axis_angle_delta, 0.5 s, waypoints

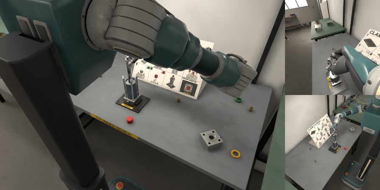R 380 108 258, -55 43 -72, 60 80 2, 12, tips 15 34 125, 24 62 125, 6 60 125, -10 43 56, -22 42 51. Base. Camera -249 -388 771, 61 42 -67, 53 -85 -6

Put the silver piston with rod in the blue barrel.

position: 0.1 0.0 -5.2; rotation: 0.78 -0.17 -0.60 0.1; gripper: 0.0; thumb: 0.5 2.6 -1.0; index: -0.2 -1.4 -0.5; middle: 0.0 -1.2 -0.6; ring: 0.0 0.0 0.0; little: 0.0 0.0 0.0
base: 0.0 0.0 0.0
